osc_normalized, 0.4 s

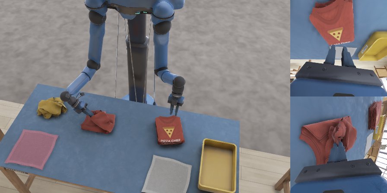R 493 -184 69, 1 72 -70, 0 70 72, 4. L 440 388 201, 42 0 -91, 16 99 7, 23. Base. Camera 1566 435 1691, -63 -14 -77, -23 97 1

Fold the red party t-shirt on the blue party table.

[0.003, -0.056, -0.119, 0.051, 0.009, 0.004, 0.94, 0.000, 0.000, 0.000, 0.000, 0.000, 0.000, 0.51, 0.000, 0.000, 0.000]
